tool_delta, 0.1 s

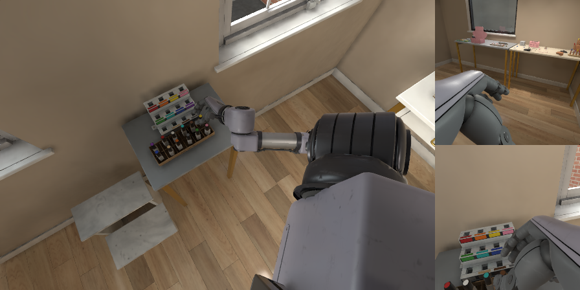R -75 671 404, -65 76 -6, -9 0 100, 29, tips 15 24 125, 22 68 126, 5 68 125, -11 40 66, -27 38 60. L -477 621 -320, -62 77 13, 32 9 94, 96, tips 15 12 123, 26 -105 124, 5 -106 125, -16 -106 122, -40 -102 103. Base. Camera 1654, 0 92 39, 100 0 0

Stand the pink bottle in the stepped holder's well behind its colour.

R494500500500500500498t500502499i500499499m500499500r500500500l500500499 B500500500
